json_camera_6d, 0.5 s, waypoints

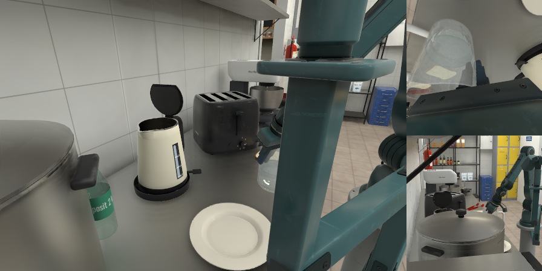R 182 71 662, -19 70 69, -89 18 -43, 10. Camera 412, -2 -93 -37
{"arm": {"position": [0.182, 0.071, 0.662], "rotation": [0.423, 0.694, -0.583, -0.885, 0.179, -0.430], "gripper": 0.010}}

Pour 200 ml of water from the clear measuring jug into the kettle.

{"arm": {"position": [0.167, 0.036, 0.645], "rotation": [0.424, 0.695, -0.582, -0.886, 0.183, -0.426], "gripper": 0.000}}
